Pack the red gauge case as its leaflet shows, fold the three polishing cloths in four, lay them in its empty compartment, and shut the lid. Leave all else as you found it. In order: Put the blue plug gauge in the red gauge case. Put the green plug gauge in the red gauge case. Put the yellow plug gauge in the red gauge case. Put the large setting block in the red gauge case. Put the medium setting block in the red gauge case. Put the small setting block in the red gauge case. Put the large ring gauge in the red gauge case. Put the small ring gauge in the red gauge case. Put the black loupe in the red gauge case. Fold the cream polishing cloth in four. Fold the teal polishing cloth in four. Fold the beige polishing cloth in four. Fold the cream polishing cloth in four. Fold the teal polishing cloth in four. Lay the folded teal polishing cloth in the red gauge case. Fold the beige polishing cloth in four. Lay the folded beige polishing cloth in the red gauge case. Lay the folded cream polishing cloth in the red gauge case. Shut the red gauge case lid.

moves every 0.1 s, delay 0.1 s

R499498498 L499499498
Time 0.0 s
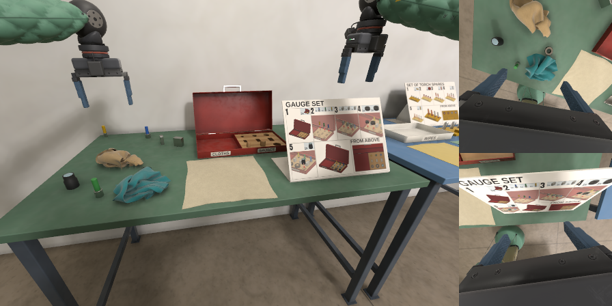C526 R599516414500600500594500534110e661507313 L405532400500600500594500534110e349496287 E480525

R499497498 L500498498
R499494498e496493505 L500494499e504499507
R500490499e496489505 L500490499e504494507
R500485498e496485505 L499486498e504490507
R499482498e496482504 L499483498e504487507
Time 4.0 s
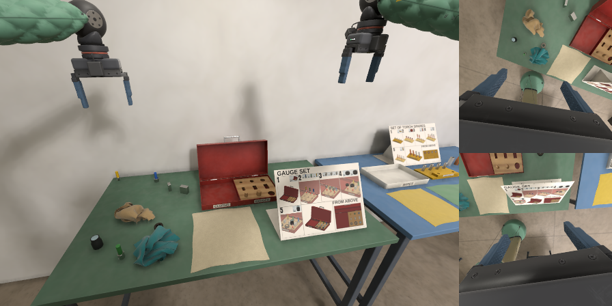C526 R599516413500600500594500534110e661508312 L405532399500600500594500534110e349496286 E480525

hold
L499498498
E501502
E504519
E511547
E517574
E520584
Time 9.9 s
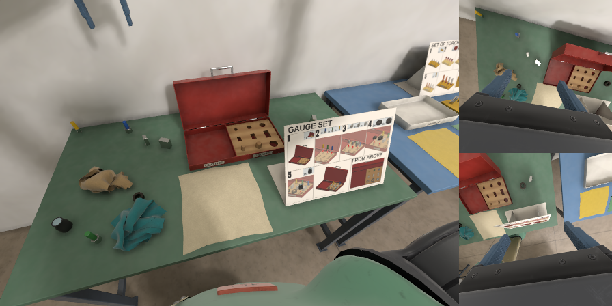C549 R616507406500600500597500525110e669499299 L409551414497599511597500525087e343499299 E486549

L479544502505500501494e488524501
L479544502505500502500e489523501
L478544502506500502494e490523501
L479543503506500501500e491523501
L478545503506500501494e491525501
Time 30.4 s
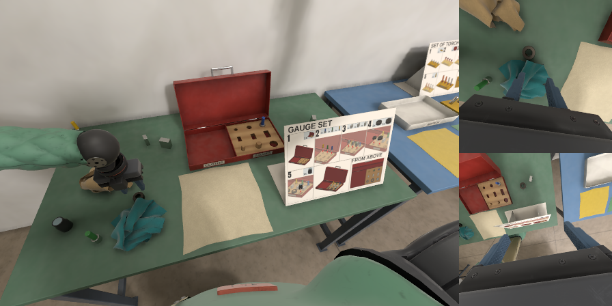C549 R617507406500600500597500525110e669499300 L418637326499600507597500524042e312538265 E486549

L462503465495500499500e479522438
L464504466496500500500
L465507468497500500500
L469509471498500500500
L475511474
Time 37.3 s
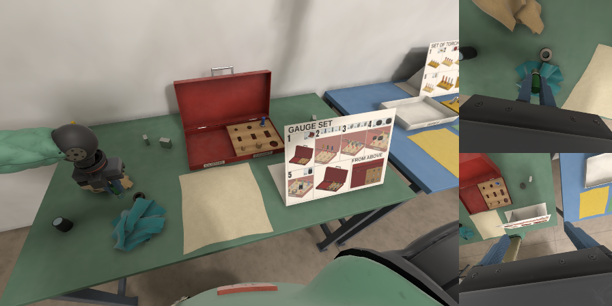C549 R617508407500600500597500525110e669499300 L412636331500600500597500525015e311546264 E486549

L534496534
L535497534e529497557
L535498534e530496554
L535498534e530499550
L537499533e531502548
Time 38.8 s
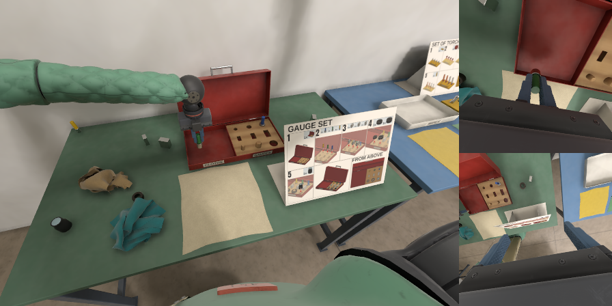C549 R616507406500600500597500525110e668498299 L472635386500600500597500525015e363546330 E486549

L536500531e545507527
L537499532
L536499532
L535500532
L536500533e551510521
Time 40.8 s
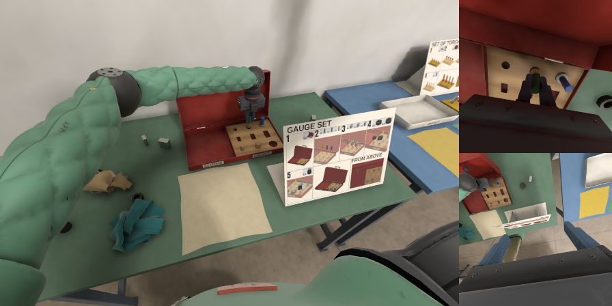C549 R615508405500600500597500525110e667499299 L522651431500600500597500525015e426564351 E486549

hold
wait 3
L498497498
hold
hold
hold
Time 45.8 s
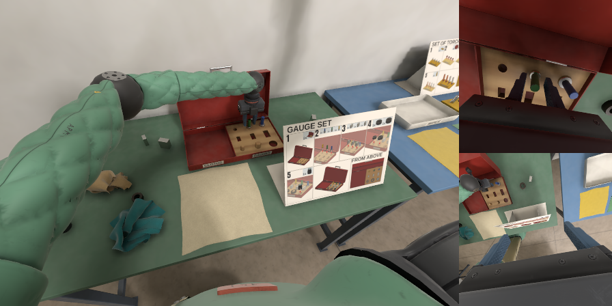C549 R615507405500600500597500525110e667498299 L522654431500600500597500525036e426565351 E486549

L488473490
L481473486e483486499
L472477481e473487497
L466481477e467491495
L461485475e462492492
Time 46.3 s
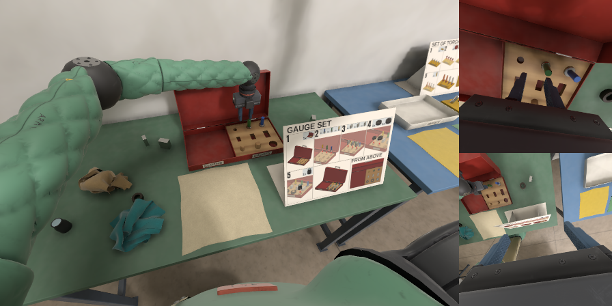C549 R615507405500600500597500525110e667498299 L512642424500600501597500525036e409556349 E486549

L459485475e462492491
L457486474e460492489
L458488474e461496487
Re496494506 L458486478e464493486
L456491481e465496485
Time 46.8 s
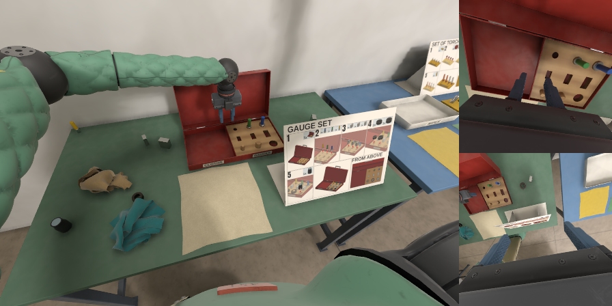C549 R616508405500600500597500525110e668499299 L490636411500600501597500525036e384549342 E486549

L453493485e466499484
L452494489e467499483
L450496492e469501483
L450496493e470500482
L450498493e472502482
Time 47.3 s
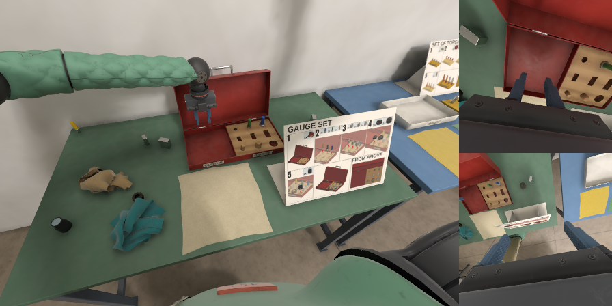C549 R616507406500600500597500525110e668499299 L465632405500600500597500525036e364546331 E486549

L449497493e471503480
L450497494e473502480
L450498494e475501480
L450497493
L450497493
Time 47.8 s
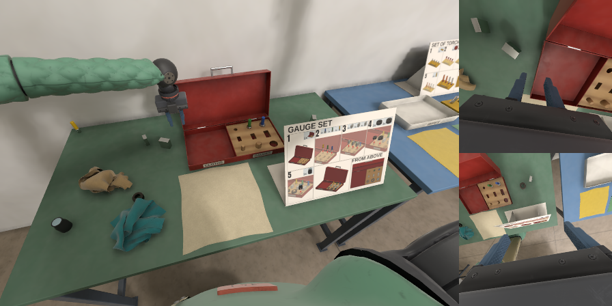C549 R616507406500600500597500525110e668499299 L439631403500600500597500525036e346545317 E486549

L449497494
L450497494e480502480
L450498496501500500500e481499479
L450499499503500501500
L449502502504500501500
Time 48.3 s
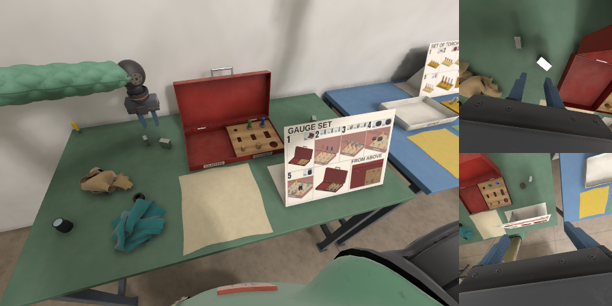C549 R617507406500600500597500525110e669499299 L412631401500600501597499525036e333545303 E486549

L450498506505500501500e487503484
L450502507506500502500e488502484
L449502509507500502500e489504485
L450503508507500502500e490507486
L451501509507500502500e491505487
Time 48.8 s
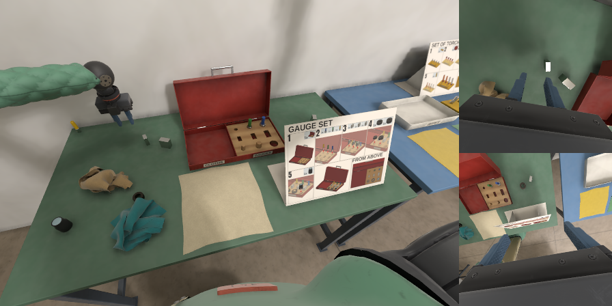C549 R617507406500600500597500525110e669499299 L386633405498599511597500525036e324546290 E486549

L450502509507500502500
L450501509507500502503
L451503508507500502500
L451502509507500502500e495507491
L449502509507500502500e496506493
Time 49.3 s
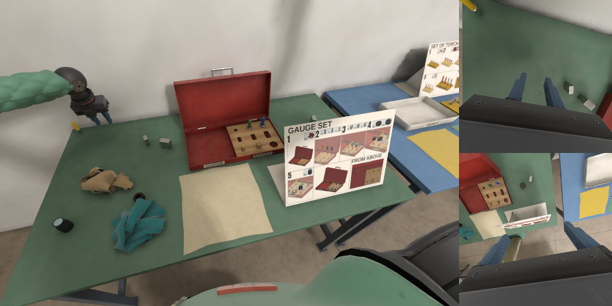C549 R617508406500600500597500525110e669500299 L359635410494597524597500525036e318550281 E486549

L450501509507500502500e496507492
L450501508507500501500e497508494
L451502508507500501500e498508497
L453503509506500502500
L455504510506500502500
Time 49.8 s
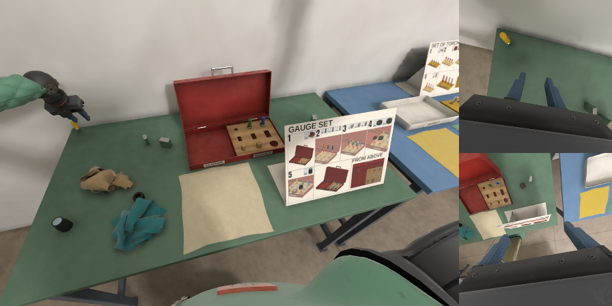C549 R617507406500600500597500525110e669499299 L333636416492593535597499524039e316552275 E486549

L458509511505500501500
L463512513504500501500
L472514513e510511520
L478514511
L486510508
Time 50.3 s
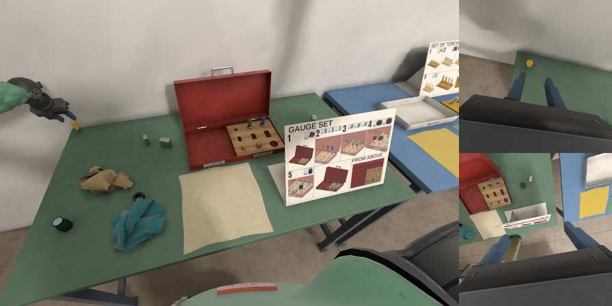C549 R617507406500600500597500525110e670499299 L314643423490591541597499524039e318557278 E486549

L491507504
L497501502
hold
hold
L499499498
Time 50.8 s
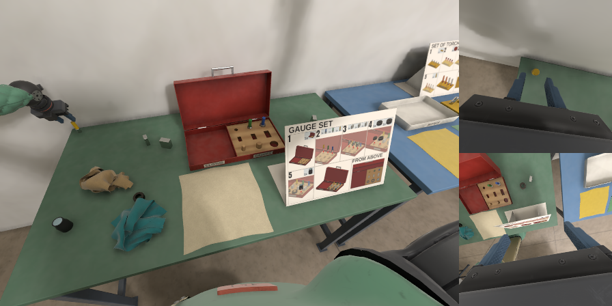C549 R617508406500600500597500525110e670499299 L310645425490591541597500524039e318559280 E486549

hold
hold
L500501500
L499504501
L499508503
L498512504500499500497
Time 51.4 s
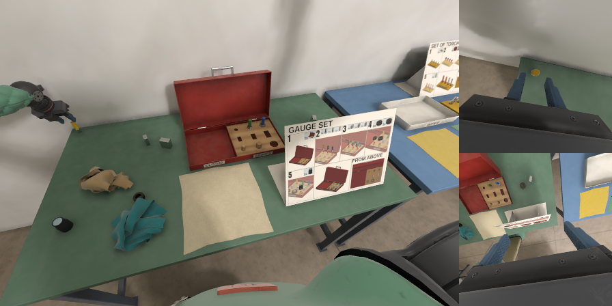C549 R617508406500600500597500525110e669499299 L310647426490591541597500524039e319560281 E486549

L498516506
L497518508
L498517507
L498514505e512512518
L499508504e511508516
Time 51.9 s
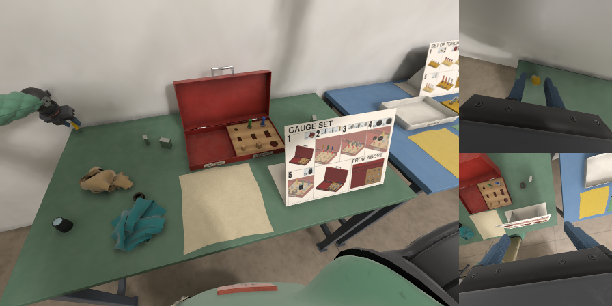C549 R617508406500600500597500525110e669499299 L309656430490591541597500525036e323565287 E486549

L500505502
L499501500500500500497
L499500498
hold
hold
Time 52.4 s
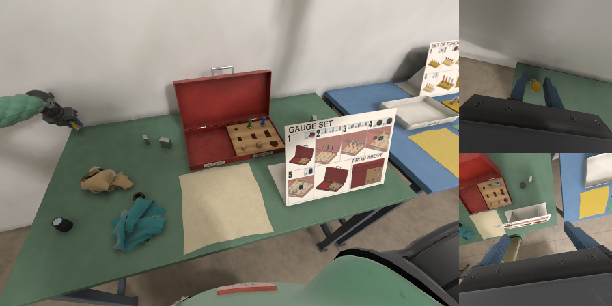C549 R617507406500600500597500525110e669499299 L309658431490591541597500525033e324566288 E486549

hold
hold
L499499499500500500494
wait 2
L500498498501500500494
hold
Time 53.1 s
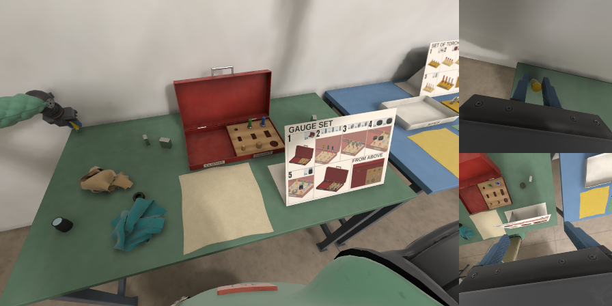C549 R617507406500600500597500525110e669499299 L308658431490591541597500525021e324566288 E486549

L500499498500500500494
hold
L500499499500500500494
hold
hold
hold
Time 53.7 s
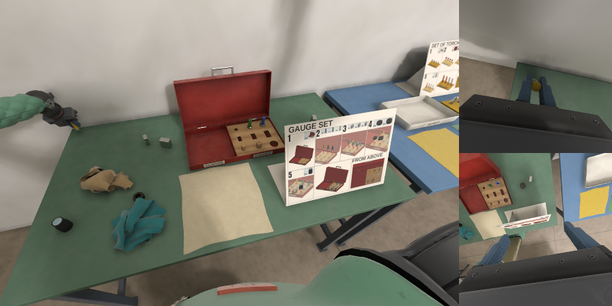C549 R617507406500600500597500525110e669499299 L309658431490591541597500525015e324566288 E486549

hold
L500495497
L500489496
L501480495
L503473493
L505467491e497486497
L508467490
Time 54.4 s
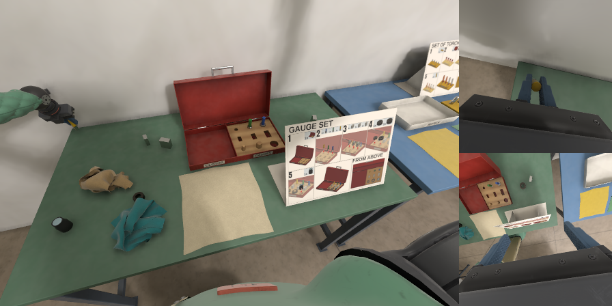C549 R617507406500600500597500525110e670499299 L310650429490591541597500525015e321560283 E486549

L516470490
L525476490
L533485490
L541491491e502495504
L546494490e503494506
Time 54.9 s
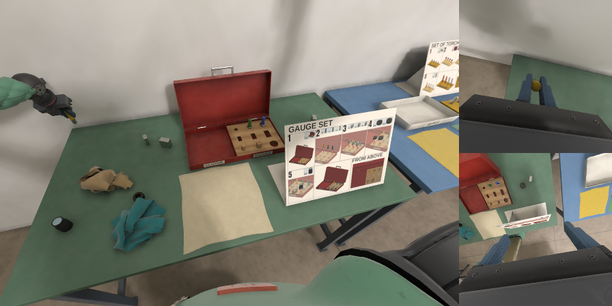C549 R617507406500600500597500525110e669499299 L322638424489591541597500525015e317554279 E486549

L547495489e504495509
L547496489
L549495490
L549496489
L548496489e508499515
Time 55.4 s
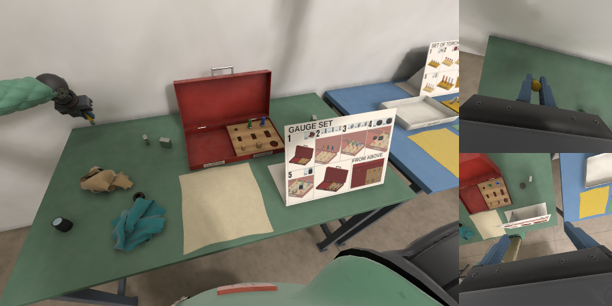C549 R617507406500600500597500525110e669499299 L348636419489590541597500525015e318552279 E486549

L548497489e509497517
L548496490e510499519
L548496489e510501518
L547496490e511500519
L548496489e513501522
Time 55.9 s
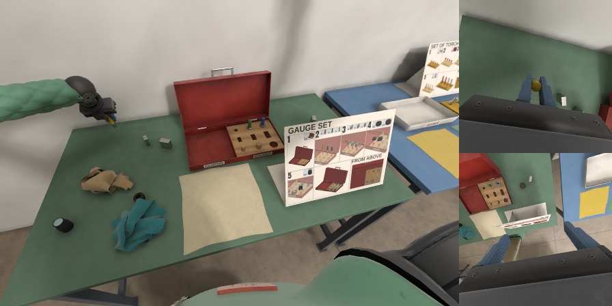C549 R617508406500600500597500525110e669500299 L374635414490591541597500525015e321550285 E486549

L546495490e513501521
L546495490e514500523
L548496489e516501524
L548495489e517499525
L548498489e519503527
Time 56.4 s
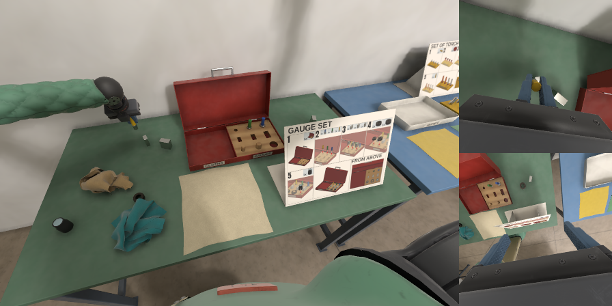C549 R617507406500600500597500525110e669499299 L400632409490591541597500525015e327548295 E486549

Re496494506 L547494490e520500527
L547497489e522502528
L547497492e525505530
L548494496e528503532
L547499499e530504533
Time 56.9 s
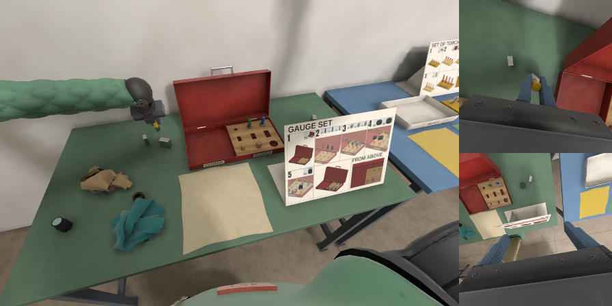C549 R617507406500600500597500525110e669499299 L426631405489591541597500525015e337548308 E486549

L546501504e532506533
L547501509e538506536
L546504511e538509534
L545501513e540508533
L546504513e541510532
